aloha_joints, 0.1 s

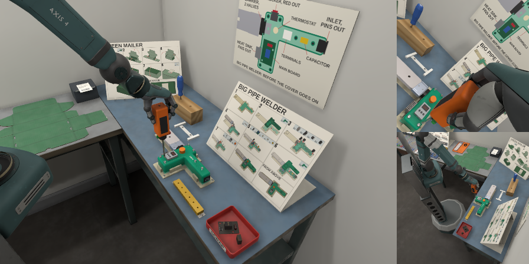R joints 45 11 133 -5 -1, 399 -313 1058, 2 -4 -100, 73 -69 5, 36, tips 14 19 124, 20 70 125, 3 69 125. Torso joints 720. Base. Camera -263 -524 1520, 79 11 -61, 14 -99 1
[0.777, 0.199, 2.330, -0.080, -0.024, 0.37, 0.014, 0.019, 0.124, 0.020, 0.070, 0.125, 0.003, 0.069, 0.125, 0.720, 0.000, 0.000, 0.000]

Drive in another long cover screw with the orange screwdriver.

[0.782, 0.197, 2.330, -0.079, -0.028, 0.21, 0.016, 0.054, 0.112, 0.020, 0.051, 0.119, 0.003, 0.053, 0.119, 0.720, 0.000, 0.000, 0.000]
